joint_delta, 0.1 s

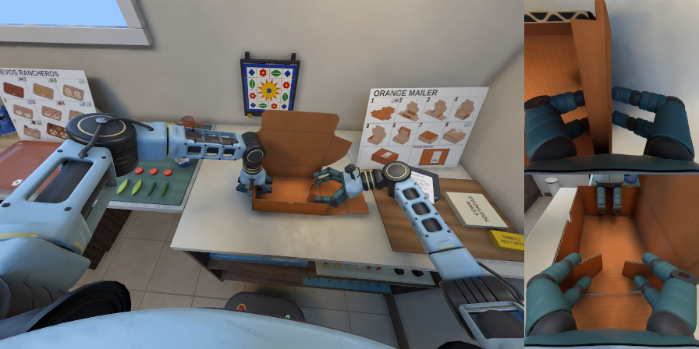R joints 25 35 -25 80 99 -79 7, 494 -135 56, 0 86 -50, 100 2 4, 80, tips 19 -48 129, 19 48 130, -19 42 130, -19 -38 129. L joints 87 25 -111 87 88 -67 -24, 484 90 10, 0 0 -100, -6 100 0, 6, tips 19 6 107, 19 -16 107, -19 -15 107, -19 7 107. Torso joints 736. Base. Head 8 52. Camera 127 10 580, 61 9 -79, 14 -99 0

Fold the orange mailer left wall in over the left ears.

R499498500500501500501499t499497502i500502501m500508501r500488502 L501501500502500500500494t500499499i500503498m500502499r500497498 B500500500 E499500
